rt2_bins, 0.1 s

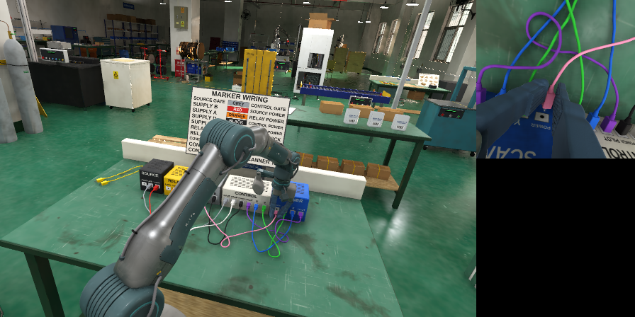R 540 -392 845, 1 5 -100, 21 98 6, 13. Base. Camera -337 -197 1481, 91 -3 -41, 0 -100 8

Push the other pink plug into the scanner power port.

0 129 127 128 128 128 128 255 128 128 128
